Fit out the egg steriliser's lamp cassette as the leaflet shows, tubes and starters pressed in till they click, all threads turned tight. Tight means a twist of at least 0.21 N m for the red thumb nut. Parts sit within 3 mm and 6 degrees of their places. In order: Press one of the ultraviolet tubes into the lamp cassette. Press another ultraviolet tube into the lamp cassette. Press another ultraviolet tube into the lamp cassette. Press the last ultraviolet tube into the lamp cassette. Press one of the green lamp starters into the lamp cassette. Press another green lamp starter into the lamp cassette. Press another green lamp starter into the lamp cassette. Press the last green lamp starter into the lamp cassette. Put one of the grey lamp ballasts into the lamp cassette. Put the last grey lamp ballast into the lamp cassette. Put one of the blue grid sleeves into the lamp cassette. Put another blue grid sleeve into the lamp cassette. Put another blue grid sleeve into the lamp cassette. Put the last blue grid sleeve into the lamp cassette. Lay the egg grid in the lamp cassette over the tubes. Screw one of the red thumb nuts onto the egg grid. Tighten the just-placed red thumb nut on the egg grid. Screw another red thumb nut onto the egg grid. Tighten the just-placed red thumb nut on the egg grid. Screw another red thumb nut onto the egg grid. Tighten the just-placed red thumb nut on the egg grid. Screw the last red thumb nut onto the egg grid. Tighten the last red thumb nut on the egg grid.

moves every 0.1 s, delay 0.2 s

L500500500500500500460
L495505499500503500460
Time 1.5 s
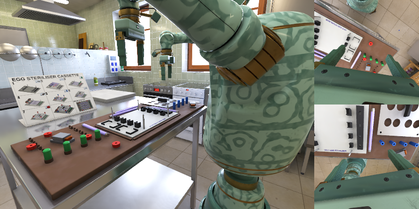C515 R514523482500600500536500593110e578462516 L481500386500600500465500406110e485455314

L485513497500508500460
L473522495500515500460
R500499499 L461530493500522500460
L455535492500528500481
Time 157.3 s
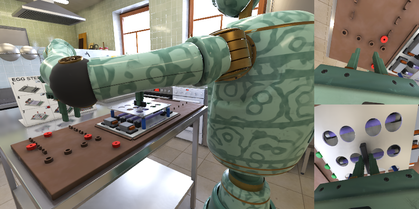C515 R477554451499600500440500420014e544491479 L424545379500600500544500590035e466507322

R501502500
R501505500
R501507500
R500505499
R500502499
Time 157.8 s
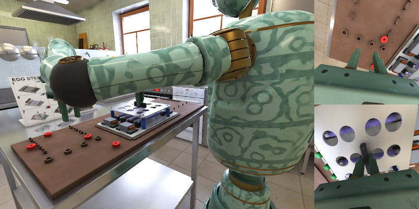C515 R477555451499600500440500420014e544492479 L424545379500600500544500590035e466507322

hold
hold
R501500500500500500520 L510503500500489500513
R501499500 L520507500500477500500
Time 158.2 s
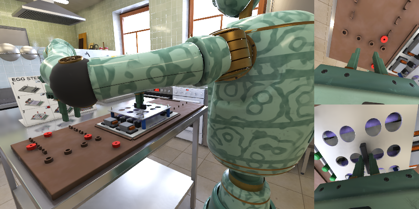C515 R477557451499600500440500420014e544493479 L424545379500600500544500590035e466507322

R501498500 L529509499500464500500
R501494499 L533510499500455500500
R501485499 L535511499500450500500
R502476501 L535511499500448499500
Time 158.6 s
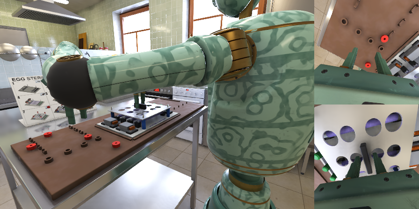C515 R477557451499600500439500420034e544493479 L431547379499600500516500599048e467506317

R507472507 L534511500501447499500
R513472516 L534511500501447499500
R523477528 L534513500500449499500
R531482538 L533514500500452499500
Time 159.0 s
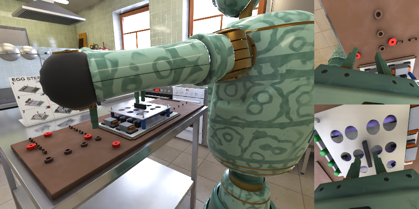C515 R478549452499600500440500420034e545488480 L445552379499600500446499584048e469505312

R536488544 L528513500500461499500
R538492546 L521511499500472499500
R539495547e542499534 L512507499500485500500
R540497548
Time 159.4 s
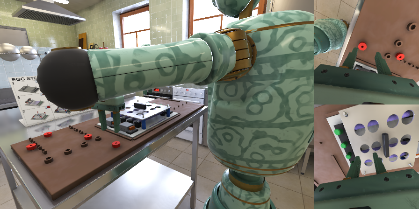C515 R488541467499600500439499420034e556482494 L458558380499600501405499532048e470504309

R540499548
R539500548 L500499500500500499500
R539501548
R539501547 L500499500
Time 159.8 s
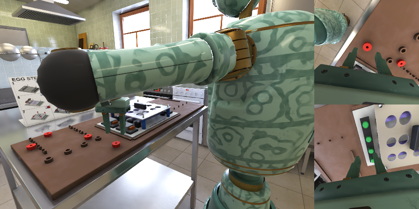C515 R503539487499600500440499420034e574482508 L461560380499600501402499519048e471505308

R539502547500500499500
R539503547
R538504545
R535504542
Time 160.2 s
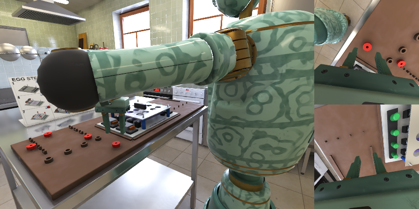C515 R519540508499600500440499420034e592482515 L461560380500600501402500519048e471505308

R527503533
R519502523
R510501512
hold
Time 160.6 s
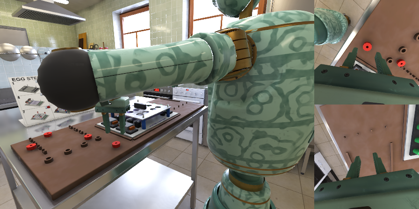C515 R532542526499600500440500420034e605484518 L461560380500600501402500519048e471505308

hold
hold
hold
hold
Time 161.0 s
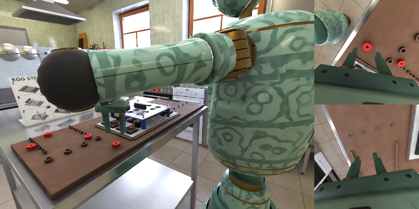C515 R535542529500600500440500420034e607484518 L461560380500600501402500519048e471505308

R500500499
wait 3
L500508500499502501500
L499516500499503501500
L499524500
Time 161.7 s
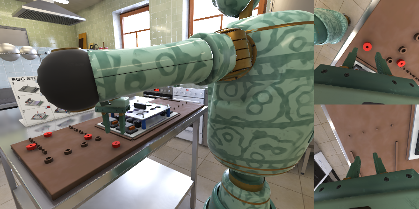C515 R535542529500600501440500420034e607484518 L461560380500600500402499519048e471505308

L499527500500501500500
L500524500
L500518500
L500509500
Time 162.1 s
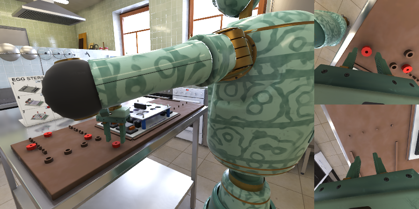C515 R535542529500600500440500420034e607484518 L460570380499600499403499522048e471508309

hold
hold
L501499499500500500460
L501499499500500500460
L500500500500500500460
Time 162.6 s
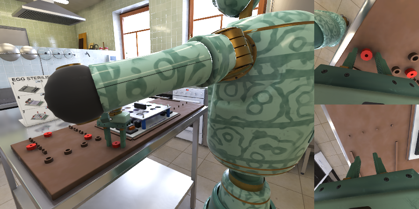C515 R535542529500600501440500420034e607484518 L460574380499600499403499522048e471510310

L500500500500500500490
L501498500500499500490
L501488501500492500490
L502476502500483500500
